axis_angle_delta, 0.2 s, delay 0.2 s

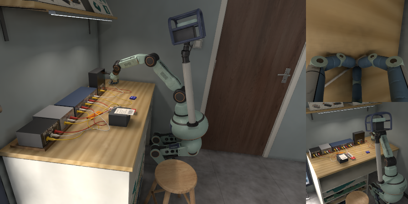R 659 -290 7, 35 -44 -83, -43 -86 28, 8, tips 0 -12 133, 10 6 132, -11 6 133. Base. Camera 155 1435 569, 4 -92 -39, -99 -8 7

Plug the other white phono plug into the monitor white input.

position: 0.0 0.0 0.8; rotation: 0.18 0.98 0.07 0.2; gripper: 0.0; thumb: 0.0 0.3 -0.2; index: -0.5 -0.3 -0.3; middle: 0.7 -0.4 -0.5
base: 0.0 0.0 0.0
